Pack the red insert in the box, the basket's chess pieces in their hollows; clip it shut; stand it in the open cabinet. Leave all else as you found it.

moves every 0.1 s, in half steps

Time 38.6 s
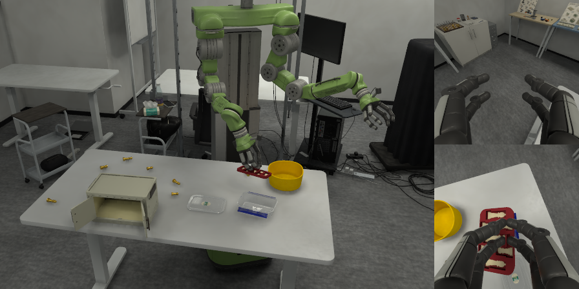C528 R545722616542589480457500410000t518494646i518507646m482508646r482491647e500668704 L687683647540553425412500453060t518538647i518463646m482463646r482537646e607677741

R533600507499488498500
R515610502499494498500
R507612500500496500500
R503596498500498500500
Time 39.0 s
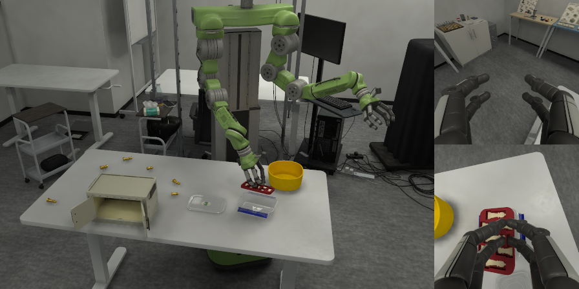C528 R549742616543589482461500408000t518494646i518507646m482508646r482491647e502675701 L687683647540553425412500453060t518538647i518463646m482463646r482537646e607677741

R503574498499498498500
R499542498
hold
hold
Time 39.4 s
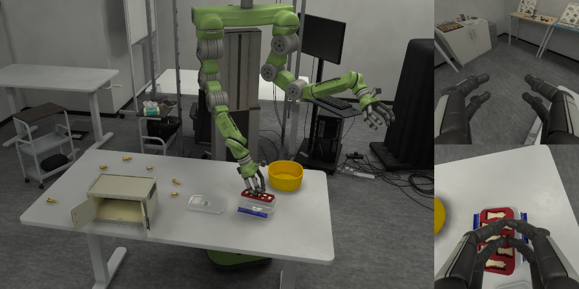C528 R550752615543588483462500407000t518494646i518507646m482508646r482491647e502678699 L687683647540553425412500453060t518538647i518463646m482463646r482537646e607677741

hold
hold
hold
hold
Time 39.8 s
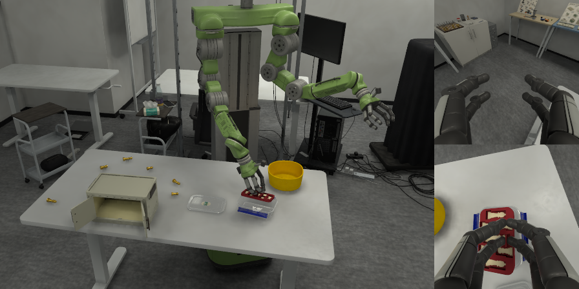C528 R549752616543588482462500407000t518494646i518507646m482508646r482491647e502678699 L687683647540553425412500453060t518538647i518463646m482463646r482537646e607677741

hold
hold
R498518501e504492491 Le498488501
R499538498498500501500
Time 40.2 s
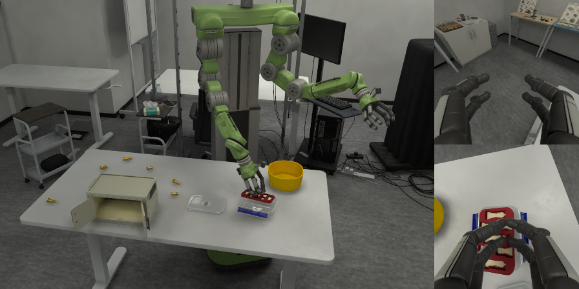C528 R550754615543588483462500407000t518494646i518507646m482508646r482491647e502678699 L687683647539553425412500453060t518538647i518463646m482463646r482537646e607677741

R499552498493500504500
R498556501487500506500
R500554504483500506500
R499550506479500508500
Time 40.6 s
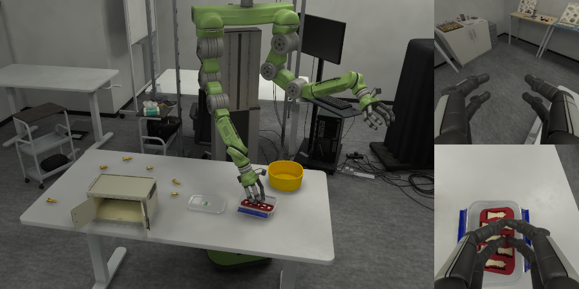C528 R550765615540588475463491408000t518494646i518507646m482508646r482491647e503681699 L687683647540553425412500453060t518538647i518463646m482463646r482537646e607676741

R499538506471500511500
R499524506467500512500
R499516506465500513500t500499499i500500499m500499499r500502498
R498512504470500512500t500495500i500504500m500503500r500497500
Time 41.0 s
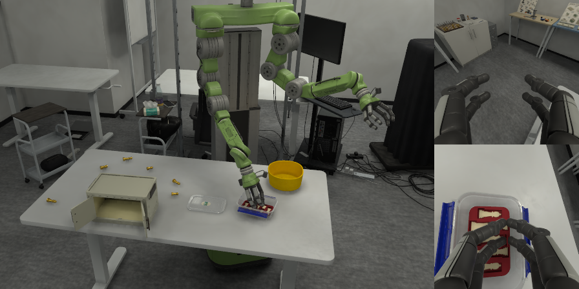C528 R550771615533584457465468412000t518493646i518507646m482509646r482492646e503686707 L687683647540553425412500453060t518538647i518463646m482463646r482537646e607676741

R500508504479500508500t500493500i500507500m500506500r500494500
R500500504489500505500t500494501i500507501m500506500r500493501
R500498504494500502500m500506501
R499496503496500500500m500504500r500498500
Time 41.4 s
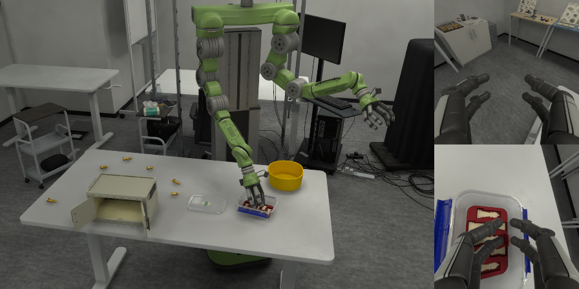C528 R550771615530581450466460415011t518486647i518514646m482514647r482486647e503687711 L687683647540553425412500453060t518538647i518463646m482463646r482537646e607676741

R499498506t500499500m500502500
R499498506498500501500
Rm500499500
hold
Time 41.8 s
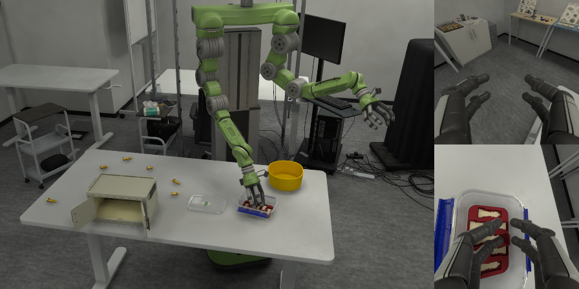C528 R550771616529581449466459415013t518486647i518514647m482515647r482486646e503688712 L687683647540553425412500453060t518538647i518463646m482463646r482537646e607676741

hold
R499488498501500497500
R499478498504500495500
R499462498510500494500
R498454504517498494500t500498500i500502500m500502500r500498500
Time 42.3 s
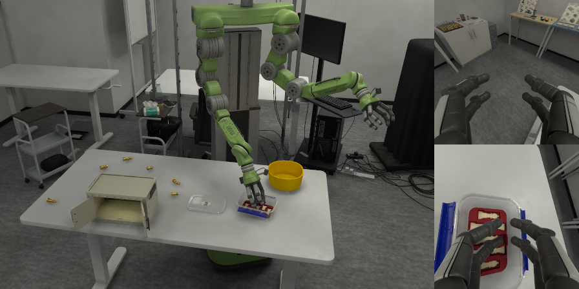C528 R550767615532582452465463414013t518486647i518514647m482515647r482486646e502686712 L687683647540553425412500453060t518538647i518463646m482463646r482537646e607676741

R496446519519488500500
R495448544515474509500t500497500i500503500m500503500r500497500
R493456571505456523500t500496500i500504500m500504500r500496500
R493466590497440533500t500497500m500503500
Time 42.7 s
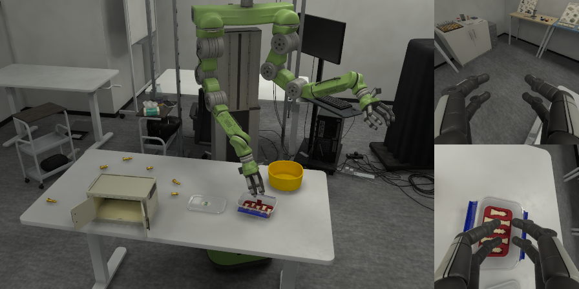C528 R549758621534587464477470407017t518483647i518516647m482517647r482483646e500682715 L687683647540553425412500453060t518538647i518463646m482463646r482537646e607676741

R492480600494432535500
R492490600494428535500
R492498600495428534500
R491500598497428533500
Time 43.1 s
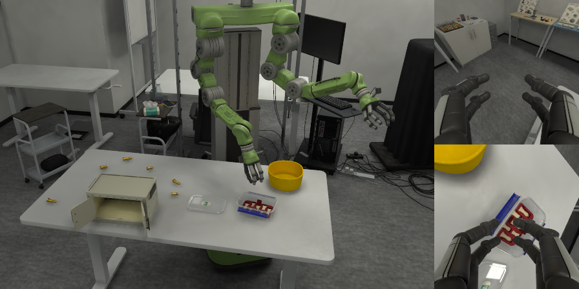C528 R548754644526593474535466413023t518481647i518519647m482519647r482481646e496681727 L687683647540553425412500453060t518538647i518463646m482463646r482537646e607676741

R490502599499428529500
R491502601501426528500
R492500602501426528500
R492500600502426525500
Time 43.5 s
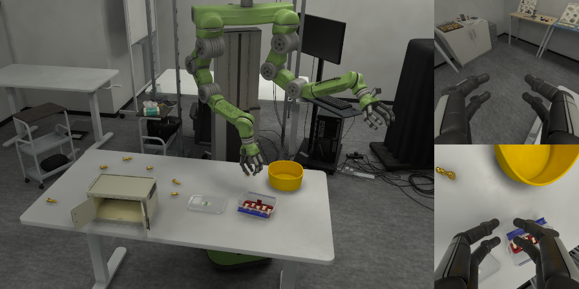C528 R546754661518597483574475438023t518481647i518519647m482519647r482481646e491679735 L687683647540553425412500453060t518538647i518463646m482463646r482537646e607676741

R491502601505424523500
R491502598507424519500
R490510596509424518500
R492520595511424517500
